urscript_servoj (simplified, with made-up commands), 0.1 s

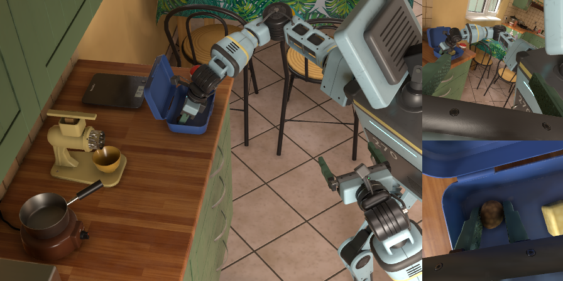R joints 35 96 -26 100 -111 60 63, 443 -636 20, 32 -31 -90, -71 -70 -1, 30. L joints 89 19 -15 102 -56 83 -17, 406 70 408, -35 -93 -7, -93 34 11, 110. Torso joints 429. Camera 1207 772 1484, -38 -61 -70, -82 56 -4
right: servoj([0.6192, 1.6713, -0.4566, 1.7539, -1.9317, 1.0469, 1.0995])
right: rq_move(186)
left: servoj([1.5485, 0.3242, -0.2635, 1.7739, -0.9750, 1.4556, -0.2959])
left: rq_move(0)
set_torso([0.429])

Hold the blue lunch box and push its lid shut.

right: servoj([0.6183, 1.6606, -0.4513, 1.7500, -1.9416, 1.0519, 1.0981])
right: rq_move(207)
left: servoj([1.5484, 0.3238, -0.2638, 1.7729, -0.9753, 1.4558, -0.2966])
